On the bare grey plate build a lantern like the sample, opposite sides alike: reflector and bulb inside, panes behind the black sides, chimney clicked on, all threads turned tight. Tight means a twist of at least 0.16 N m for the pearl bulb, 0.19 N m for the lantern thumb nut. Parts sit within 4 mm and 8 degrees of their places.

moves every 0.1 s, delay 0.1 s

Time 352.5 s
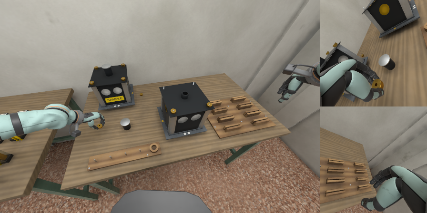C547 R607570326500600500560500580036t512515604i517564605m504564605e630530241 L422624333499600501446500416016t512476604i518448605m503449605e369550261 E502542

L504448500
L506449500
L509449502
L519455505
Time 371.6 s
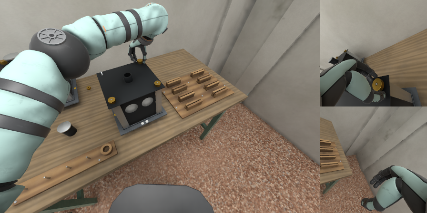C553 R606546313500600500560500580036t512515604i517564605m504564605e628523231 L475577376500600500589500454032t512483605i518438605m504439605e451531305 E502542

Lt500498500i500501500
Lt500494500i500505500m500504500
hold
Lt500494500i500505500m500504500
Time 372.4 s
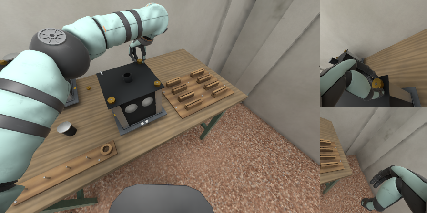C553 R606546313500600500560500580036t512515604i517564605m504564605e628523231 L475577376500600500589500454020t512477605i518444606m504445605e450531305 E502542

Lm500504500
Lm500505500
Lt501498500i500502500m500500499
Lt501496500i500503500m500500499
hold
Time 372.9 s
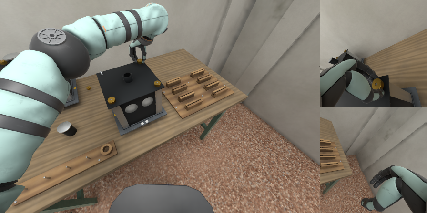C553 R606546313500600500560500580036t512515604i517564605m504564605e628523231 L475577376500600500589500454019t513478604i518445605m503448605e450531305 E502542

Lm500501500
Li500503499m500502499
hold
Lt500497499
Lm500502500
L499498498500501500500
L499499498500517500500
L499499499500538500500
L498499498500551500500
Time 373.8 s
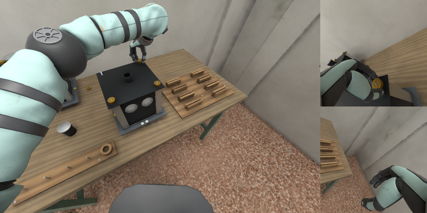C553 R606546313500600500560500580036t512515604i517564605m504564605e628523231 L475577376500600500587500451018t513477604i518445605m503448605e446531305 E502542

L498499498500555499500
L499499499500555499500
L500499499500555499500i500505499
L500498498500555499500
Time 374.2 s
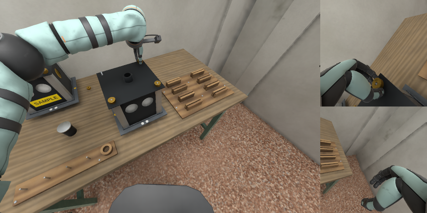C553 R606546313500600500560500580036t512515604i517564605m504564605e629523231 L475577376499600500519500402018t513477604i518445605m503448605e423533304 E502542

L499498498500555499500
L499499498500555500500
L499499498500555500500
L500499498499553500500i499505499
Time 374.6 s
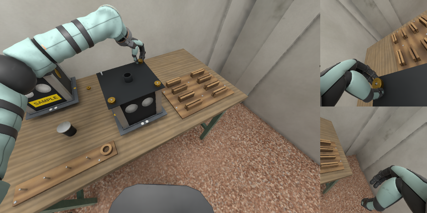C553 R607546313500600500560500580036t512515604i517564605m504564605e629523231 L475577376499600500441500420018t513476604i518445605m503448605e414543302 E502542

L499499498499551500500
L499498498500540499500t500499500i500502500m500501500
L500498497501520499500t499500500i501500500m501500500
Lt500501500i501499500m500499500
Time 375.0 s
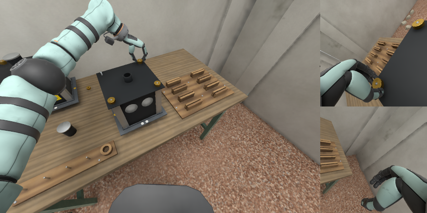C553 R606546313500600500560500580036t512515604i517564605m504564605e628523231 L475577377500600500402500479018t513477604i518444606m503448605e429546306 E502542

Lt500501500i500498500m500498500
Lt500502500i500497500m500497500
Lt500503500i500497500m500497500
L499499498500491501500t500503500i500497500m500495500
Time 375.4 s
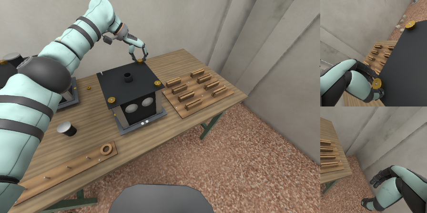C553 R606546313500600500560500580036t512515604i517564605m504564605e628523231 L475577376501600500401501483022t513478604i518442606m503446606e431545307 E502542

L499499498500472501500
L498499498500457500500m500495500e458498490
L498499497500450499500t500501500
L499498497500447499500
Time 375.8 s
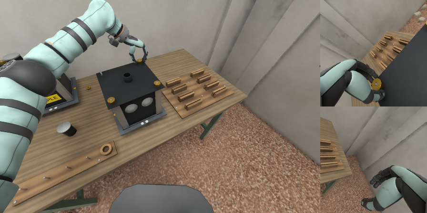C553 R606546313500600500560500580036t512515604i517564605m504564605e628523231 L475577376499600500414499448028t513481604i518439606m503441606e419545304 E502542

L500499498501446499500m500500499
L501499499501445499500
L500498500500444499500
L499498500500444500500t500501500
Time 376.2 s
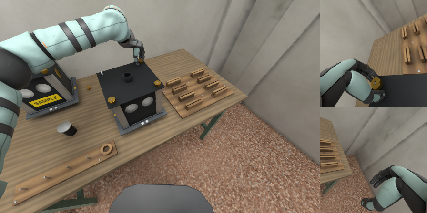C553 R607546313500600500560500580036t512515604i517564605m504564605e628523231 L475577376500600500478500402029t513481604i518439606m503439605e415536302 E502542

L499498499500445500500
L499497499500445500500t500497500i499505499m500502500
L499497499500444501500t500496501i499506500m500504501
L500498498500449501500i500506500
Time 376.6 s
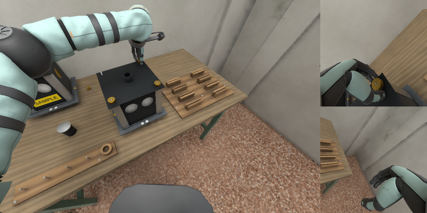C553 R606546313500600500560500580036t512515604i517564605m504564605e628523231 L475577376501600500558499418029t512481604i518440606m503440605e433530305 E502542

L501498497500470501500t500501500i500505500m500505500
L500498497500490500500i500506500m500506500
Li500501500m500506500
Lm500505500
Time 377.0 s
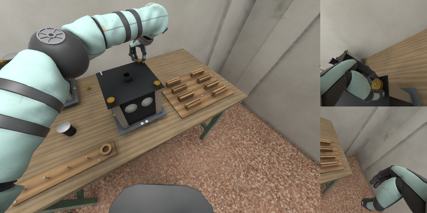C553 R606546313500600500560500580036t512515604i517564605m504564605e628523231 L475577376500600500589500455022t512480605i518445606m503445605e450531305 E502542

Li500500499m500506499
L500499498500506500500t500499500i500503499m500501499
L500499498500526500500t501494499i500506499m500502499e470492501
L499499498500545500500
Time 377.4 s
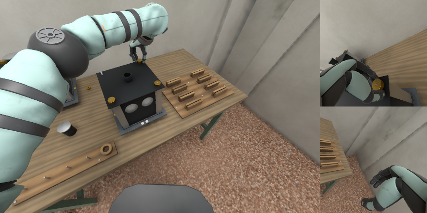C553 R606546313500600500560500580036t512515604i517564605m504564605e628523231 L475577376500600500589500454021t512481604i518445606m503449606e449531305 E502542

L499499497500553500500
L499499498499555499500
L500499498499555499500t499498500
L500499498500555499500
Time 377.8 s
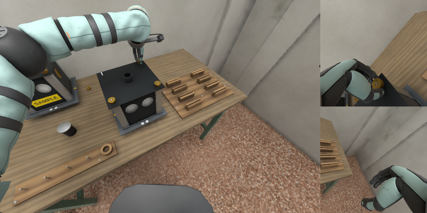C553 R606546313500600500560500580036t512515604i517564605m504564605e629523231 L475577376500600500531500405018t513477604i518446606m503449606e426531304 E502542

L500499498500555499500
L499499497500555499500
L499499498500555499500
L499499498499555499500
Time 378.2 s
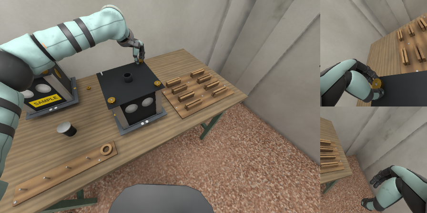C553 R607546313500600500560500580036t512515604i517564605m504564605e628523231 L476577376499600500451500413018t512477604i518445606m503448606e414540302 E502542

L499499498499552500500
L499499498500548500500i499505499
L499499497500532499500t500499500i500502500m500501500
L499499496500513499500t499500500i500499500m500499500
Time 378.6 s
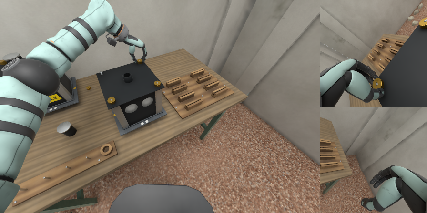C553 R606546313500600500560500580036t512515604i517564605m504564605e628523231 L475577377500600500404500473018t513477604i518445606m503449606e426546306 E502542

L498498497t500501500m500498500
Lt500502500i500498500m500497500
Lt500503500i500498500m500497500
L499499497500498501500t500505500i500495499m500495500
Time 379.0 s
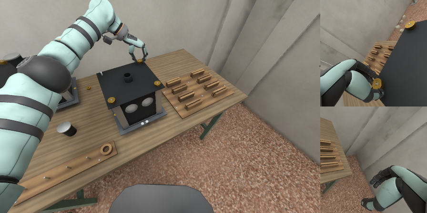C553 R606546313500600500560500580036t512515604i517564605m504564605e628523231 L475577376501600500401501484020t512478604i518444607m503447606e431545306 E502542

L499499498500483501500i500494499m500492500
L499499498500464500500t500502500i500496499m500494499e459502492
L498499498500453499500i500499499
L498500497500448499500
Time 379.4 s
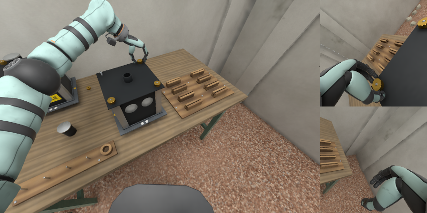C553 R606546313500600500560500580036t512515604i517564605m504564605e628523231 L475577376499600500406499466030t512483604i518439606m503441606e421545305 E502542

L500499498500446499500t501499500i500501500
L501498498501446499500
L501498499501445500500
L500498499500444500500
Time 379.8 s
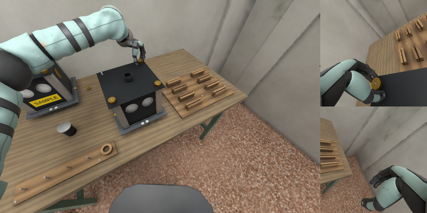C553 R607546313500600500560500580036t512515604i517564605m504564605e629523231 L475577376500600500466500406031t513482604i518439605m503439605e415537302 E502542

L499498499500444499500e542481508
L499498499500445500500
L499497499500445501500t500495500i500505500m501505500
L499498499500444501500
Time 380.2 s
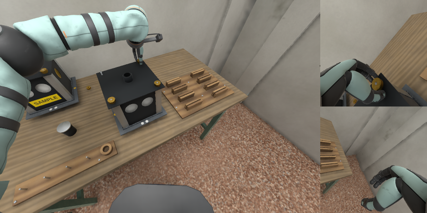C553 R606546313500600500560500580036t512515604i517564605m504564605e628523231 L475577376501600500547499412030t513482604i518439605m503439605e430528304 E502542

L500498498500456501500i500505500
L500498497500479500500t500501500i500505500m500505500
L499499497500495500500i500505500
Li499500500m500504500
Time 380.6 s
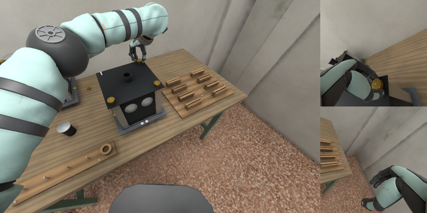C553 R606546313500600500560500580036t512515604i517564605m504564605e628523231 L475577376500600500589500454021t513478604i518444605m504444605e450530305 E502542

Lm500505500
hold
Lm500505500
Lt500496499i500503499m500501499
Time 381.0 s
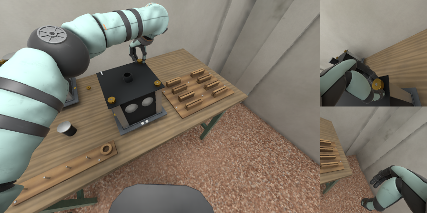C553 R606546313500600500560500580036t512515604i517564605m504564605e628523231 L475577376500600500589500454021t513480604i517445606m504449606e451530305 E502542

Lt500494499i500505499
hold
hold
L499498498500523500500
L499499498500546500500m500502499
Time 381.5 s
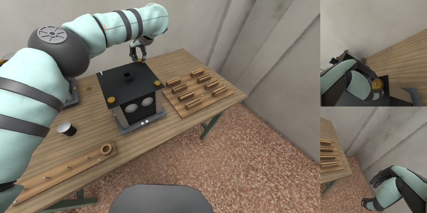C553 R606546313500600500560500580036t512515604i517564605m504564605e628523231 L475577376499600500587500450018t512477604i517446605m504448605e451530305 E502542

L498499498500555499500t501498500e440497497
L499498498500555499500
L500498498500555499500t500497500
L500499498499555499500m500502500
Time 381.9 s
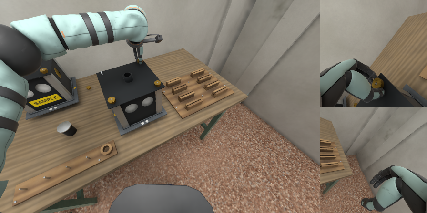C553 R606546313500600500560500580036t512515604i517564605m504564605e629523231 L475577376499600500523500403018t513477604i517445606m503448605e427529304 E502542

L500499498499555499500i500505499
L500498498500555499500
L499499498500555499500
L499499498500555499500t500498499
